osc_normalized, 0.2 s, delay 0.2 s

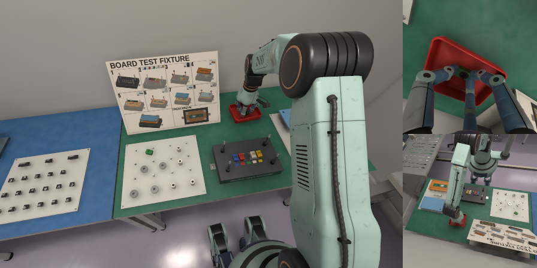R 552 -90 20, -1 0 -100, -7 100 0, 16, tips 0 -33 148, 7 4 146, -6 4 146. Base. Head -10 56. Camera 50 198 643, 55 -10 -83, -17 -98 0

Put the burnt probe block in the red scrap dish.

[0.000, 0.000, 0.000, 0.000, 0.000, 0.000, 0.61, 0.000, -0.081, 0.014, 0.034, 0.034, 0.013, -0.033, 0.034, 0.013, 0.000, 0.000, 0.000, 0.000, 0.000]
